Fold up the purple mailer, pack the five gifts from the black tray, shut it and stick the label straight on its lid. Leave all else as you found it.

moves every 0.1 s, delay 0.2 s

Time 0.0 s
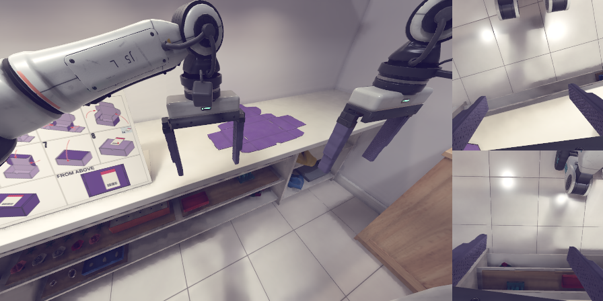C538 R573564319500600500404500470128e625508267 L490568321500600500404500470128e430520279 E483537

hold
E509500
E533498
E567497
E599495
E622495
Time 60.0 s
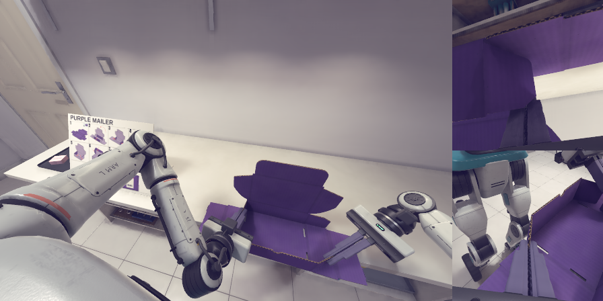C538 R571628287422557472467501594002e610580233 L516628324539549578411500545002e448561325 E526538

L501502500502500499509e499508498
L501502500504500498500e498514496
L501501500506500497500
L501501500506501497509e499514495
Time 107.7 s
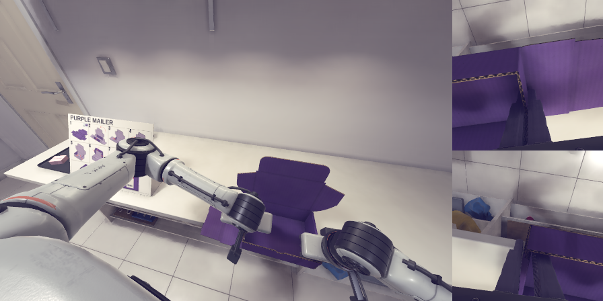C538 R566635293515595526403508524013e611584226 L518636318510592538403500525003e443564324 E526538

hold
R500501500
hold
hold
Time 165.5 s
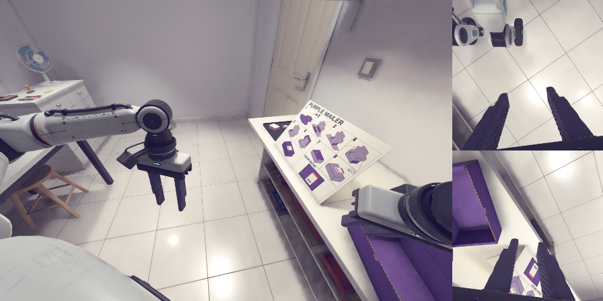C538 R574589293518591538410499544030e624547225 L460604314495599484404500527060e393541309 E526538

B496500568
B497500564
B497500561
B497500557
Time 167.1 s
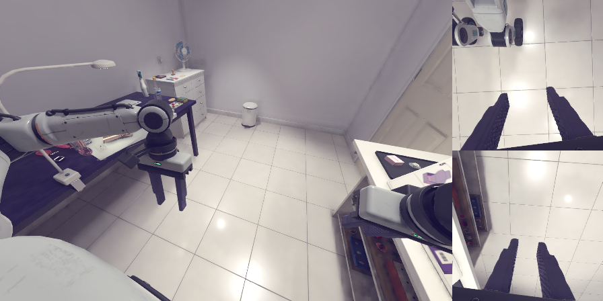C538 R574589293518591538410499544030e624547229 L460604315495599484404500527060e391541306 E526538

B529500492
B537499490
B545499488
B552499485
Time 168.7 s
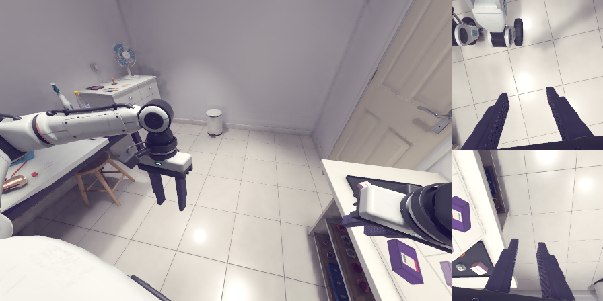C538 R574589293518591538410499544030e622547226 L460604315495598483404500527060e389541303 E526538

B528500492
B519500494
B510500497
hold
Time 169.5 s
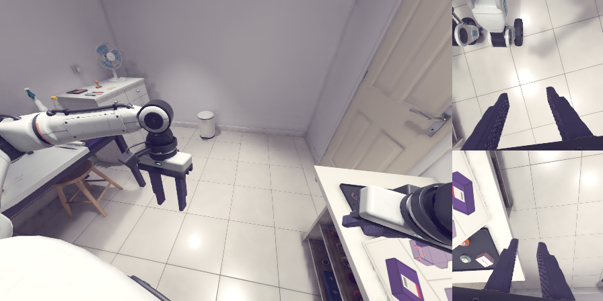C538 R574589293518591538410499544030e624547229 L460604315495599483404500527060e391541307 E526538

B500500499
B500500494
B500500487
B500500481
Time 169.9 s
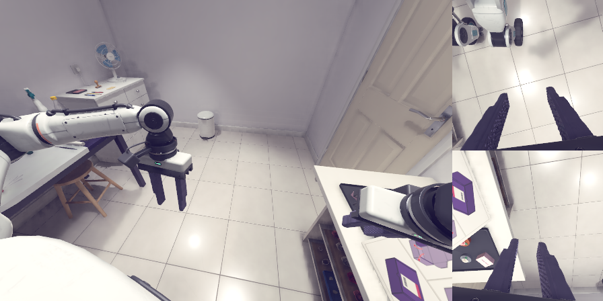C538 R574589293518591538410499544030e624547229 L460604315495599483404500527060e391541306 E526538

B501500475
B501500469
R501500500 L501500500 B501500462
R501500499 L501500500 B500500457
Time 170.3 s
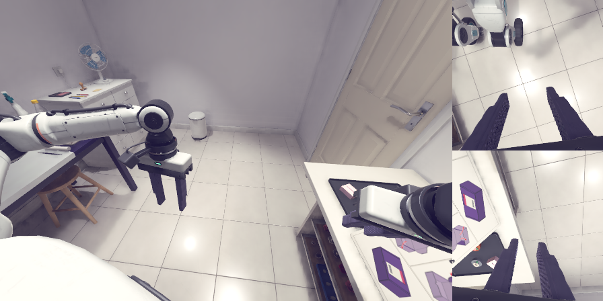C538 R574589293518591538410499544030e624547230 L460604315495599484404500527060e390541305 E526538

B500500452
B501500446
B501500441
B501500437
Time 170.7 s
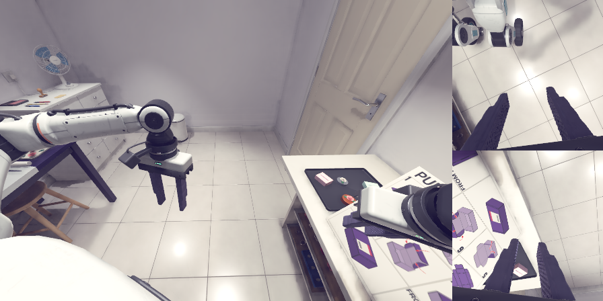C538 R574589293518591538410499544030e624547231 L460604315495599483404500527060e389541304 E526538

B501500434
B501500430
L501500500 B501500426
B501500424
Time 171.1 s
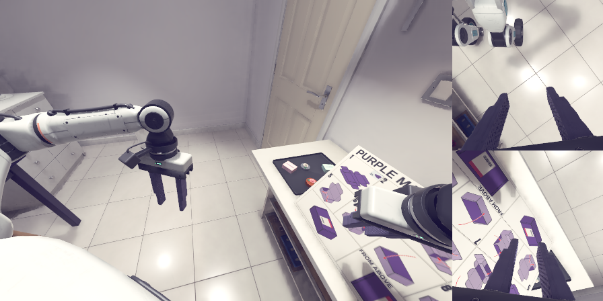C538 R574589293518591538410499544030e624547232 L460604315495598483404500527060e388541304 E526538

B501500422
R500500499 B501500420
B501500418
B501500418
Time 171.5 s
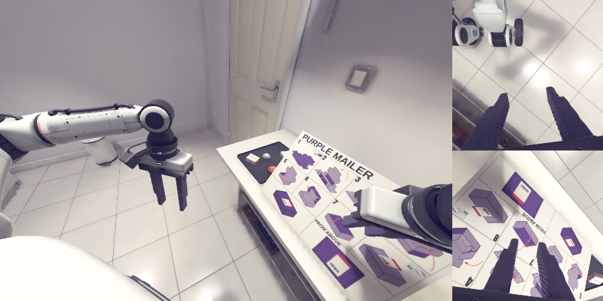C538 R574589292518591538410499544030e623547232 L461604315495598483404500527060e388541303 E526538

B501500418
B501500418
B501500419
B501499420
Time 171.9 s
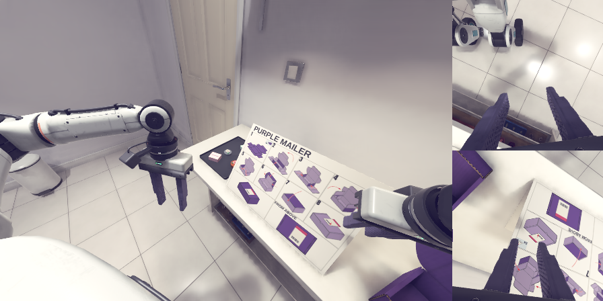C538 R574589292518591538410499544030e624547232 L461604315495598483404500527060e388541303 E526538

B502499422
B502500425
B501501428
B500500430
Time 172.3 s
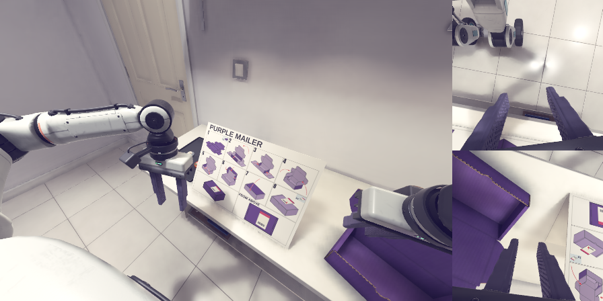C538 R574589292518591538410499544030e623547232 L460604315495598483404500527060e388541304 E526538

R500500500 B501500434
B501500439
R500500501 B501500443
L499500500 B501500447
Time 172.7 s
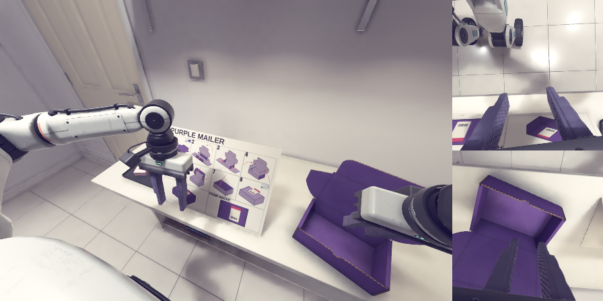C538 R574589292518591538410499544030e623547231 L460604315495598483404500527060e389541304 E526538

B501500453
B500500459
B500500464
R499500500 L499500500 B500500470
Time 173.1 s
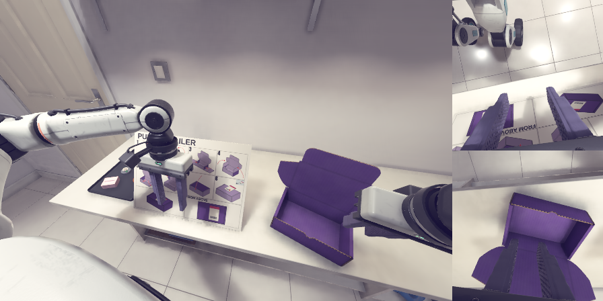C538 R574589292518591538410499544030e624547230 L460604315495598483404500527060e389541305 E526538

B501500477
B501500483
R499500501 L499500500 B500500489
hold
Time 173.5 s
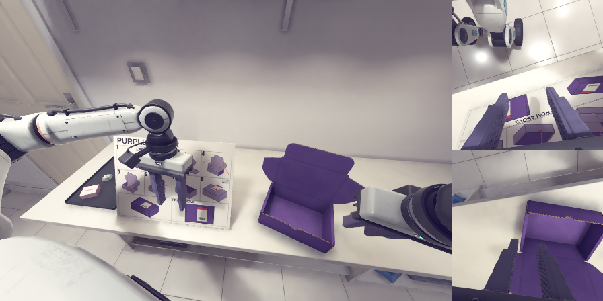C538 R574589293518591538410499544030e624547229 L460604315495599483404500527060e390541306 E526538

hold
hold
hold
hold
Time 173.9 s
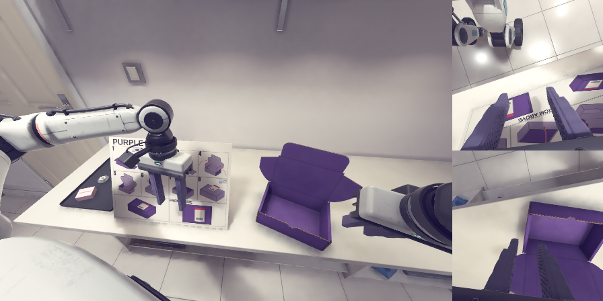C538 R574589293518591538410499544030e624547229 L460604315495599483404500527060e391541306 E526538

R517501506500486500500 L475496501504501499507
R535502511500471500500 L449492502507501498515
R541501511501467501500 L440489500508501497500
R541501512501467501500 L441489501508501497522
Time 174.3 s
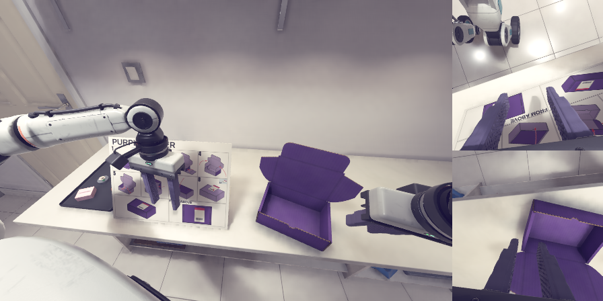C538 R579589294512591540404500530030e625547224 L452602315496599487404500528060e387540302 E526538

R542502514501467500500 L441491503508501498500
R540502514501467499500 L441491503508501499510e479503430
R532503518501466499500 L441490502509501499500e489508431
R523505523501466500500 L441490503509501498510e495510436
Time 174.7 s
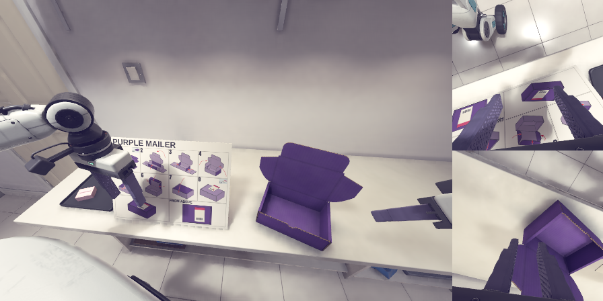C538 R598590300489591541402498479030e630548205 L426598316501600500404501529089e369539271 E526538

R519506525501466500500 L442490508508502498500e500509450
R518506525501466499500 L443490513509502498509e503509463
R517506524501469499500 L448490514509501498500e504509474
R515506521501472499500 L452491513509501498500
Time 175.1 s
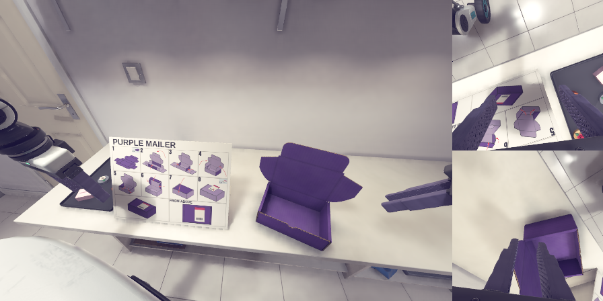C538 R608592310469590531426497433030e628549214 L400593318506599514405501532108e367543244 E526538

R511504515501479498500 L452491515509501498510
R505502507501490498500 L447490516509501497500e501507496
L444488516510502497510e500508501
L444488516511502497500e500508504
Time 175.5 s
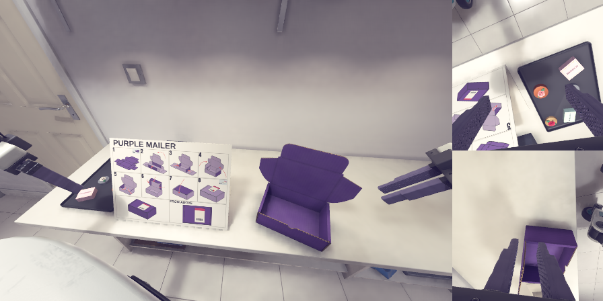C538 R614595318459589518455498411030e621548234 L377590324511596527406501534118e368547234 E526538

L458490513509501498500e499504508
L480496507
hold
hold
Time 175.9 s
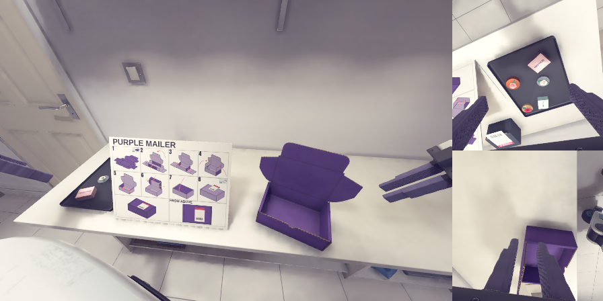C538 R614593318460590519456499410030e621547235 L357585330517591539407501536128e369549236 E526538

hold
hold
hold
hold
hold
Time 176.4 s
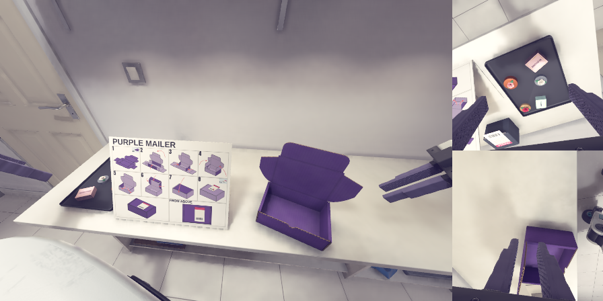C538 R614593318460590519456499410030e621548235 L357585330515591539407500536128e368549237 E526538

L499517511496489500460
L499534521491478501460
L499540524490476501460
L498540523491476500460
L497539522491475500466
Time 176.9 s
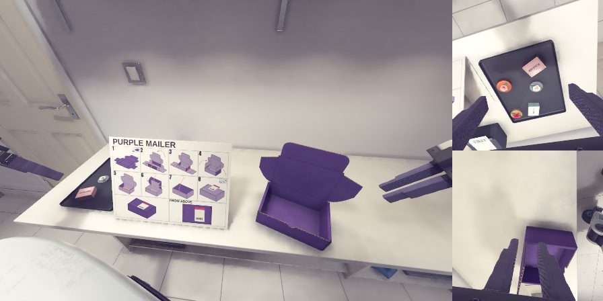C538 R614593318460590519456499410030e621548235 L356592335509593535402502520120e368548241 E526538

L498540522491476501500
L499543518492481501500e503499535
L499541512495486501500
L499525506498493500500
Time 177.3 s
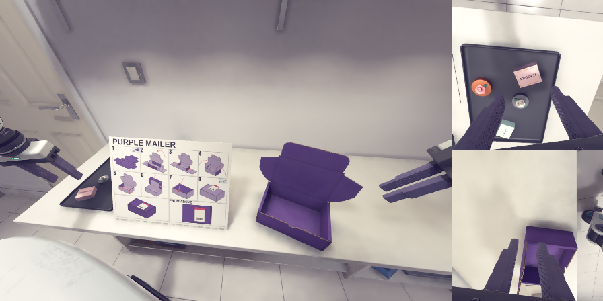C538 R614593318460590519456499410030e621548235 L355610345498598522402502482064e367544256 E526538

L499508501500498500500
hold
hold
L500518500
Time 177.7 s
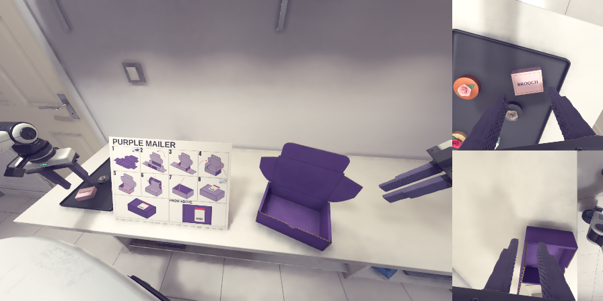C538 R614594318460590519456499410030e621548235 L355622348495599516405500470064e368544264 E526538

L500535500
L499534500
L499524500
L500513499
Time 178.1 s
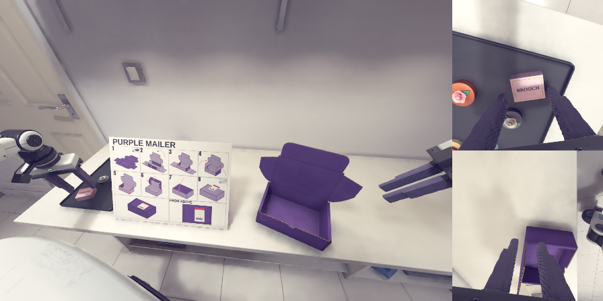C538 R614594318460590519456499410030e621548235 L355630348495598516405500470064e368544265 E526538

hold
hold
L500499501500500500479
hold
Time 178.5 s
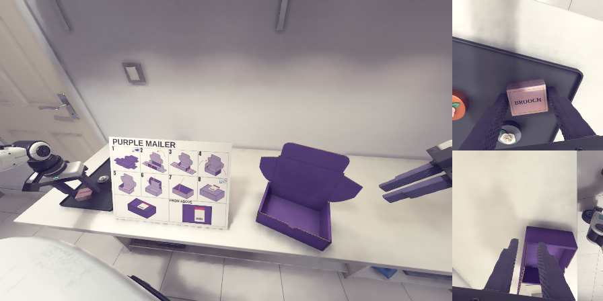C538 R614594318460590519456499410030e621548235 L355637348495598517405500470064e369544267 E526538

L500500500
hold
L500497500
L500479500
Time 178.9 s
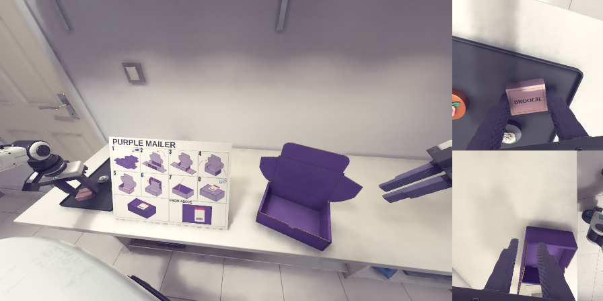C538 R614594318460590519456499410030e621548235 L355636348495598517405500470054e369544267 E526538

L500462500e498503488
L500472499e499503492
L500491500
hold
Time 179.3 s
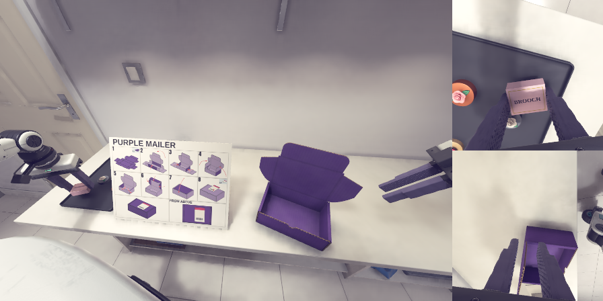C538 R614594318460590519456499410030e621548235 L355626349495598517405500470054e368545264 E526538

R500501500
L502496499
L509480493499501500500
L519466485498502500500
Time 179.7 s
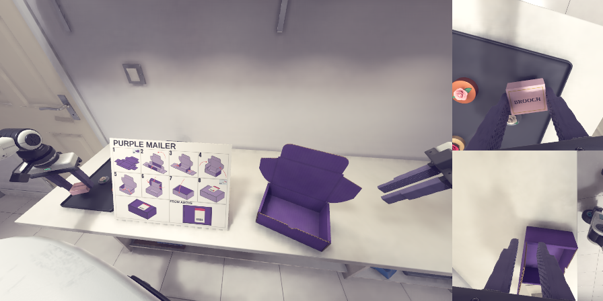C538 R614595318460590519456499410030e621548235 L355626348495598517405500470054e368546264 E526538

L533469473497504499500
L544480463496505498500e498504472
L549485459495506498500
L551487460495506498500
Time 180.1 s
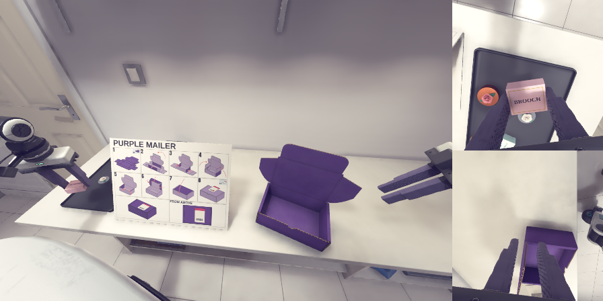C538 R614595318460590519456499410030e621548235 L366614339495599514403499474054e367545256 E526538

L556490471495507498500e500499494
L562492484496507498500e500501511
L566494491496507499500e500497526
L567494493496508499500e501494535
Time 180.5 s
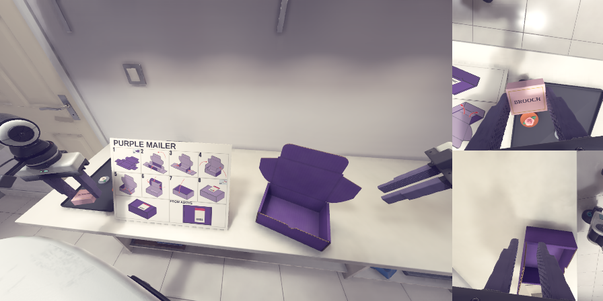C538 R614595318460590519456499410030e621548235 L390609325498600509401499484054e367546248 E526538

L567494494497508499500e504495542
L567494494497508499500e508495549
L566494493497508499500
L566494493497508498500
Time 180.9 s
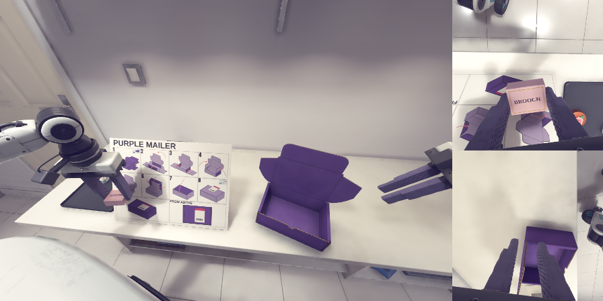C538 R614595318460590519456499410030e621548235 L419606322498600505400499495054e368544262 E526538

L567493492498508498500
L566493491499508499500
L565492488501509499500
L565491486502509498500e546485551
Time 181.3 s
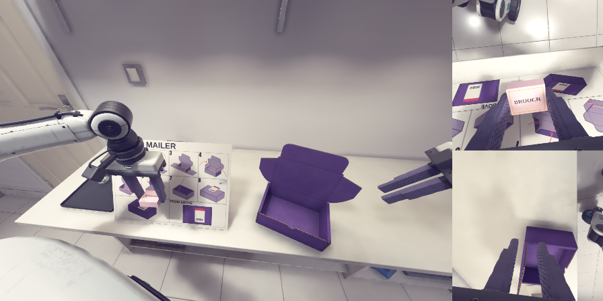C538 R614595318460590519456499410030e621548234 L448603319499600502400499507054e376540288 E526538

L565491486502508498500
L565491486502508498500
L565491486502509498500
L564492488502509498500e567486527
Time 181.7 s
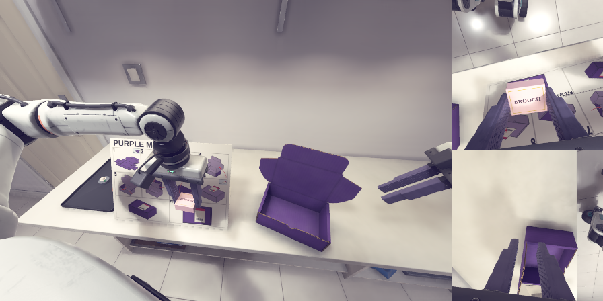C538 R614595318460590519456499410030e621548235 L476599313500600505402499520054e398534312 E526538

L561498498503508498500
L556505511503507498500
L550515527503506498500
L546522540503505497500
